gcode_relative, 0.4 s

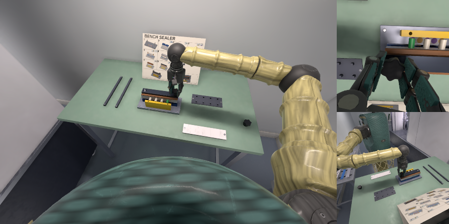R 689 -78 127, 0 -2 -100, 48 88 -1, 36. Base. Head -3 54. Camera 123 -5 695, 59 -3 -81, -5 -100 0

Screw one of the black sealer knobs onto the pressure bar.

G91 G1 X0.3 Y-0.6 Z-0.2 A0.0 B0.0 C-44.6 S29.9
